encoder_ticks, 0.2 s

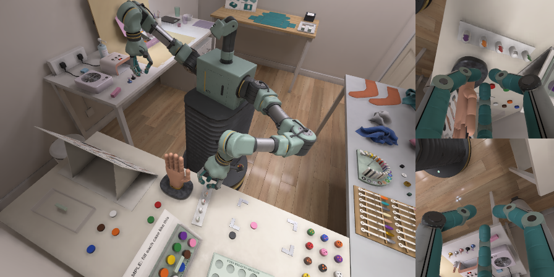R joints 149 45 -114 104 -91 125 -128, 374 -250 322, 0 1 -100, 74 -67 -1, 28, tips 0 -22 147, 19 11 147, -19 11 146. L joints 100 59 -87 98 -113 100 83, 535 308 126, 22 -21 -95, 30 94 -14, 14, tips 0 15 146, 13 -7 146, -13 -7 147. Torso joints 214. Base. Camera 891 552 844, -55 -40 -73, -63 77 6
3738,2564,751,3232,1010,3472,595,28,0,-22,147,19,11,147,-19,11,146,3182,2714,1063,3167,763,3182,2997,14,0,15,146,13,-7,146,-13,-7,147,214,0,0,2048

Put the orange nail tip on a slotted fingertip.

3738,2564,751,3232,1010,3472,594,28,0,-22,147,19,11,147,-19,11,146,3105,2738,1069,3120,851,3104,2747,14,0,14,146,13,-6,146,-13,-7,146,214,0,0,2048
